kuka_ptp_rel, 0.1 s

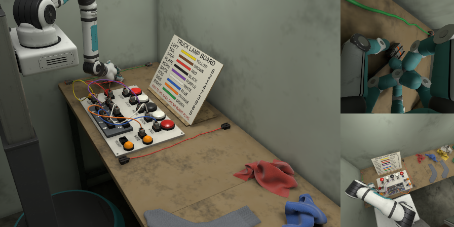R joints -44 76 110 8 -63 74, 479 361 21, 68 48 -56, 68 -69 25, 28, tips 0 -35 147, 25 -10 108, -4 -6 133, -14 20 147, 20 6 93. Torso joints 876. Base. Camera -132 -1307 894, 42 73 -54, 87 -49 1

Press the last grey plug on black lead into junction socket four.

GRIP(27.6)
